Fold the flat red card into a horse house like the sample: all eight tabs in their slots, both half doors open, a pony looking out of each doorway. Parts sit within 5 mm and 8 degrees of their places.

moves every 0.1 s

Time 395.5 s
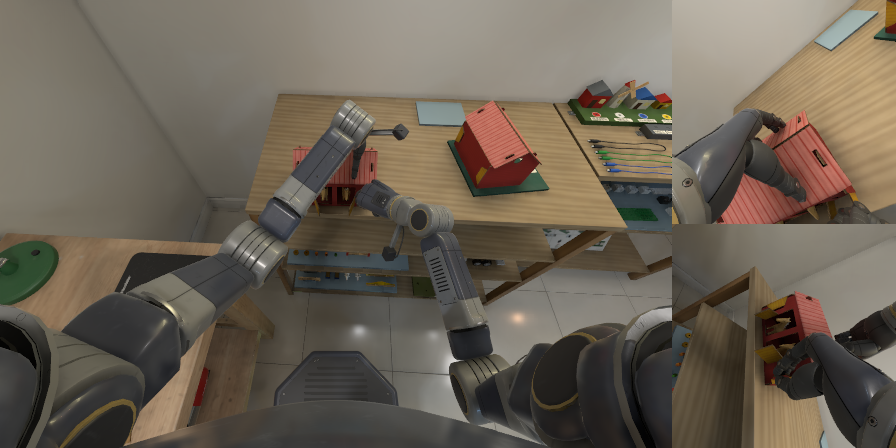C558 R523649360502585553416472547000t514540624i523550625m506554626r490540557l479540552e562630250 L514632387501600503496503400096t514512623i523400626m506400626r490459562l478461557e465604300 E500558

R497499500501514509500t506526488i498490495m498484491r500501499l500501499
R499499501501514509500i499495498r500502499
R499499500501514508500t504521490i498494497m501486492l500501499
R497500499501512507500t502519491i497493497
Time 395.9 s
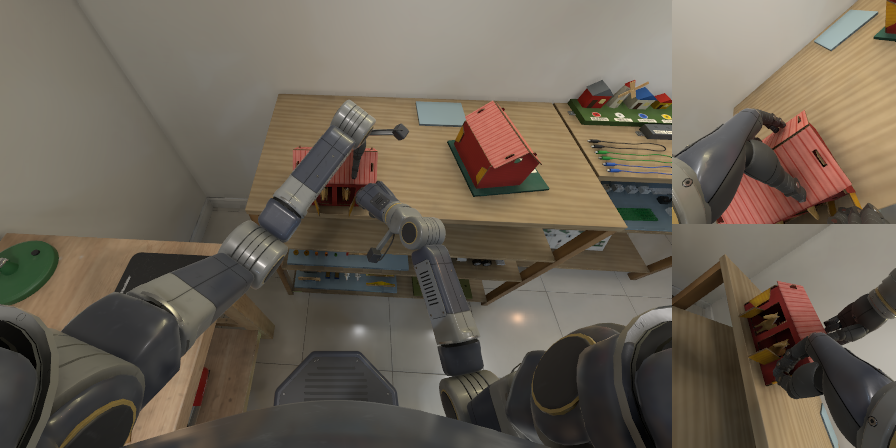C558 R522649360502585553432462563000t515544622i524548624m508554626r490542556l478541551e557631244 L514632387501600503496503400096t514512623i523400626m506400626r490459562l478461557e465604300 E500558

R497500500500506504500t503521490i497491496m497484491r499501499
Rt505521490
hold
hold
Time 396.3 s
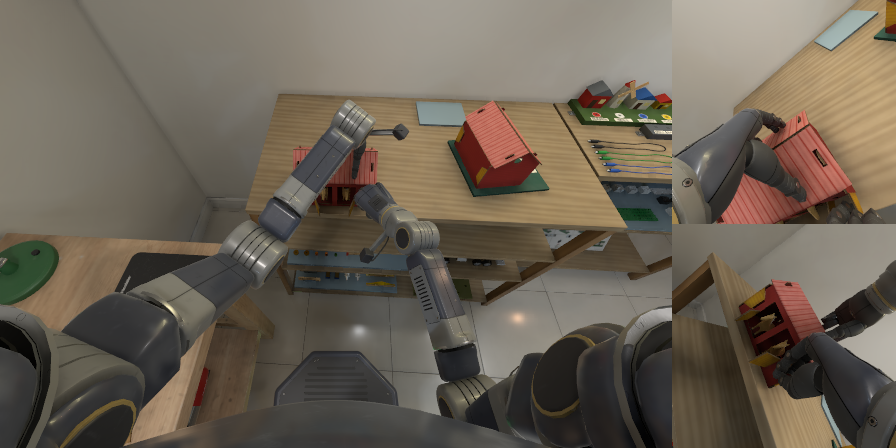C558 R521650360501585553437460567000t511544622i523545623m501554626r490543556l478542551e557631243 L514632387501600503496503400096t514512623i523400626m506400626r490459562l478461557e465604300 E500558

R502499501501501500500
hold
hold
Rt505514494i498496498m504488493
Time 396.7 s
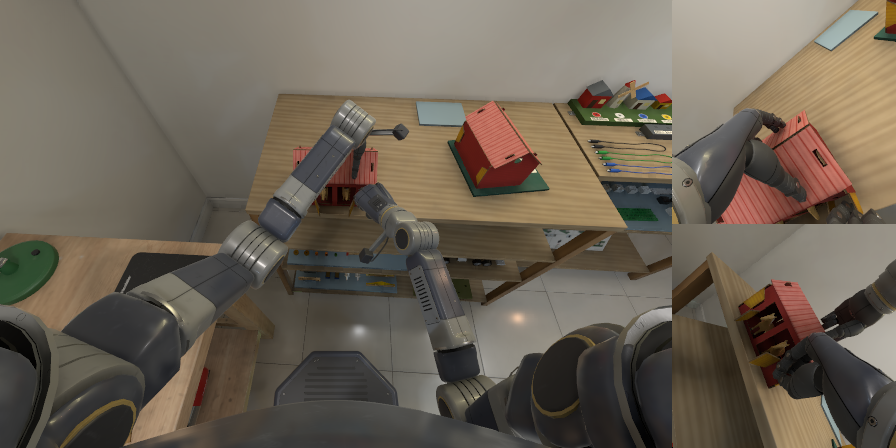C558 R521650360501585553438459567000t511544622i523544623m501554626r489543556l478542551e556631243 L514632387501600503496503400096t514512623i523400626m506400626r490459562l478461557e465604300 E500558

Rt501503499i500499500m501498499
Rt499499500i500501500m499501500
Rt499498500i500502499m497502500
R501499501t500497500i501504500m498503500
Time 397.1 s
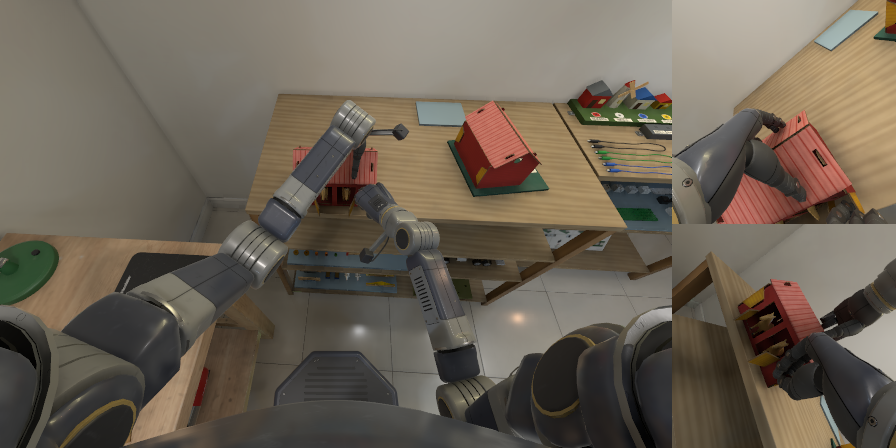C558 R521649360502585553438459567000t511541623i523546623m501556626r489543556l478542551e556631243 L514632387501600504496504400096t514512623i523400626m506400626r490459562l478461557e465604300 E500558

Rt501495500i502508501m499505500r500500501l500500501
Rt502493501i501510502m502506500r500499504l500499504
Rt503493501i500509502m504506499r501497505l501497504
Rt503494501i499506501m504501499r500498506l501499504
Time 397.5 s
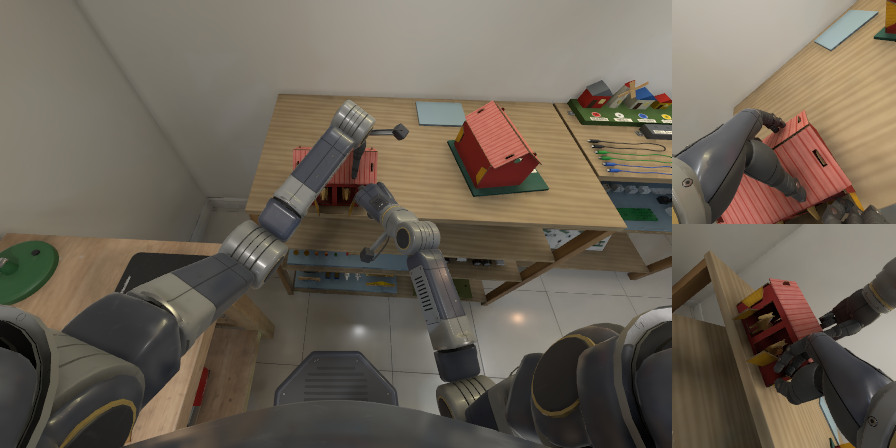C558 R522649360502584553438459567011t513534624i524556624m502562626r490541559l478540554e556631243 L514632387501600503496503400096t514512623i523400626m506400626r490459562l478461557e465604300 E500558

Ri500504501r500500504
Rt501500501m502498500r500500504l500500502
Rt500502500r500500502l500500502
R499500499500498499500i500501500r500500502
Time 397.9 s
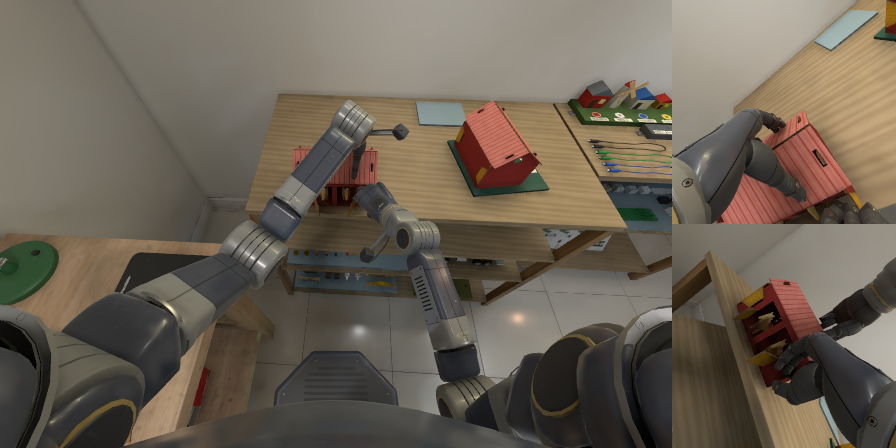C558 R522649360502584553438459567014t515531625i524560625m506561626r490540564l478540557e556631243 L514632387501600503496503400096t514512623i523400626m506400626r490459562l478461557e465604300 E500558

R498500498500492495500r500500502l500500502
R498500497499486491500
R498501495499484490500l501500501
R499501494499484490500
